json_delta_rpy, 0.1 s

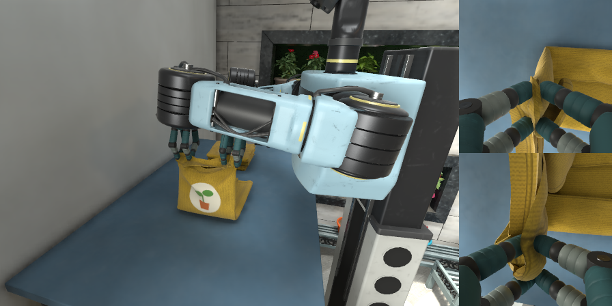R 287 -49 188, 6 20 -98, -11 -97 -20, 0, tips 18 -11 129, 19 6 127, -19 7 128, -19 -8 128. L 431 -70 187, -1 21 -98, -13 -97 -20, 2, tips 19 10 128, 19 -8 128, -19 -8 129, -19 8 128. Base. Camera 206 578 459, 13 -92 -36, -99 -15 2

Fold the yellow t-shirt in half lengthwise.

{"left": {"position": {"x": 0.1, "y": 0.0, "z": 0.3}, "grip": 0.00}}
